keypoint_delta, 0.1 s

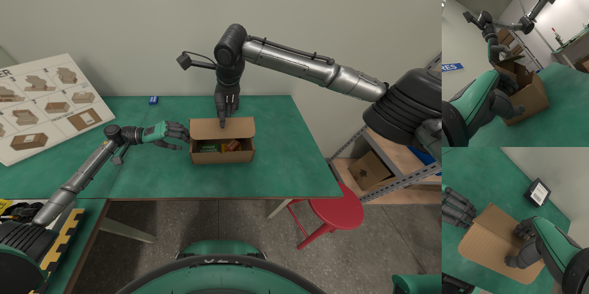R 3 327 373, 1 94 -35, -4 35 94, 60, tips 15 9 124, 21 84 125, 4 84 125, -13 85 122, -28 87 109. L -143 428 351, 73 68 10, -67 74 -6, 41, tips 15 -19 125, 21 -74 125, 4 -74 125, -12 -75 122, -28 -77 109. Base. Head 0 46. Camera 1310, 0 79 62, 100 0 0

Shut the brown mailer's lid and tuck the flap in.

R500501500501501504501498496t500500500i500501500m500499500r500500499l500500500 L503505498503497501497504500t500501500i499500500m500500501r500500500l500500500 B500500500
